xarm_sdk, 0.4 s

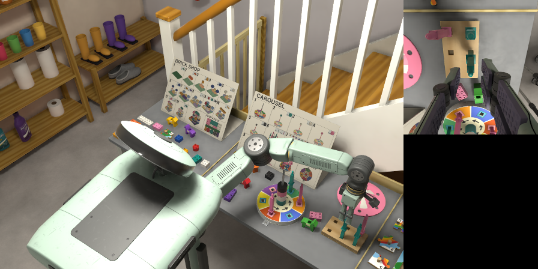R 571 -480 165, 0 0 -100, -99 11 0, 30. Base. Camera -459 -636 1448, 59 45 -67, 56 -82 -6
arm.set_servo_cartesian([571.1, -479.9, 165.0, -179.8, 0.0, -96.2])
arm.set_gripper_position(213)
base.move(0.0, 0.0, 0.0)

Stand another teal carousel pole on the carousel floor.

arm.set_servo_cartesian([571.4, -479.7, 117.2, -180.3, -0.2, -96.2])
arm.set_gripper_position(156)
